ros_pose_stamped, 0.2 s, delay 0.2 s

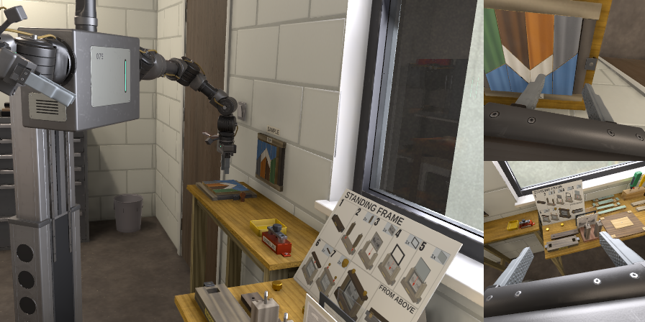R 349 -509 481, 75 44 -50, 54 -84 7, 110. L 284 691 84, 0 1 -100, -49 87 1, 62. Base. Camera 871 -1220 558, -25 94 -21, 96 27 5
right_pose: {position: {x: 0.3486, y: -0.5094, z: 0.4812}, orientation: {x: -0.825, y: -0.261, z: -0.488, w: 0.115}}
right_gripper: {position: 0.1100}
left_pose: {position: {x: 0.2836, y: 0.6913, z: 0.0838}, orientation: {x: 0.254, y: -0.967, z: -0.003, w: 0.000}}
left_gripper: {position: 0.0624}
base: {forward: 0.0000, left: 0.0000, turn_left: 0.000}

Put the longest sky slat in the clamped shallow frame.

right_pose: {position: {x: 0.3487, y: -0.5094, z: 0.4812}, orientation: {x: -0.825, y: -0.261, z: -0.488, w: 0.115}}
left_pose: {position: {x: 0.2253, y: 0.6465, z: 0.1297}, orientation: {x: 0.116, y: -0.993, z: 0.000, w: 0.001}}
base: {forward: 0.0002, left: 0.0000, turn_left: 0.000}
